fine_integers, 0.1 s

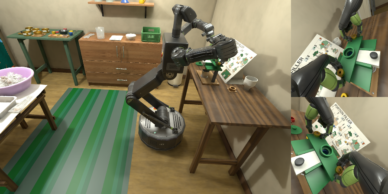R 371 -83 983, 0 0 -100, 88 47 1, 24, tips 17 30 123, 23 70 125, 6 67 124, -10 40 63, -21 39 57. L 371 92 984, 0 1 -100, -76 65 0, 30, tips 14 -24 124, 23 -70 125, 6 -68 125, -10 -43 56, -22 -42 51. Base. Camera -157 -1244 1476, -2 80 -60, 100 5 3
37068,-8275,98258,16160,26918,75,2362,1710,2971,12300,2320,7007,12456,609,6659,12414,-1006,4037,6325,-2110,3915,5709,37115,9184,98354,-13158,28474,56,3033,1410,-2387,12432,2313,-7025,12536,624,-6814,12535,-1038,-4288,5591,-2185,-4151,5105,0,0,0

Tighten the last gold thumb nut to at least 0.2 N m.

37097,-8421,97952,10895,29502,38,601,1588,3413,12197,2330,6694,12403,612,6472,12357,-1006,4034,6039,-2014,3913,5480,37022,9123,98195,-18226,25526,76,3132,1435,-2336,12440,2301,-7251,12593,617,-6806,12569,-1013,-4234,5602,-2129,-4104,5144,-7,15,5
